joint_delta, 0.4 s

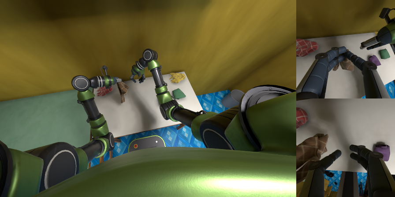R joints -12 26 97 49 -106 120, 574 -21 228, -1 12 -99, 5 -99 -12, 20, tips 0 -19 146, 12 18 146, -12 18 146. L joints 5 8 129 63 -101 90, 544 112 313, 59 -33 -74, -30 -94 18, 0, tips 0 7 145, 12 -7 147, -12 -7 146. Torso joints 647. Base. Head -11 63. Camera 96 -11 853, 44 -9 -89, -19 -98 0

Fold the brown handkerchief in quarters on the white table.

R511416612528516318501t500499499i500501500m500501500 Lt500487493i500512495m500508496 B500500500 E500500
